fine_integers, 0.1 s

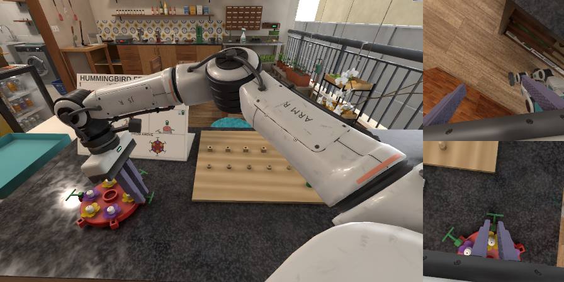R 508 -121 41, -17 -19 -97, -73 69 0, 17. L 352 408 278, 0 0 -100, 0 -100 0, 128. Base. Head -40 34. Camera 137 -57 437, 63 -53 -56, -65 -76 0
50833,-12072,4052,11517,-26662,1524,1664,35193,40839,27808,31413,23,29,12800,0,0,0,-7020,5985

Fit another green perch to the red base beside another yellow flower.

50834,-12073,3895,11516,-26653,1500,2595,35239,40833,27805,31414,24,20,12800,-2,1,0,-7004,5985
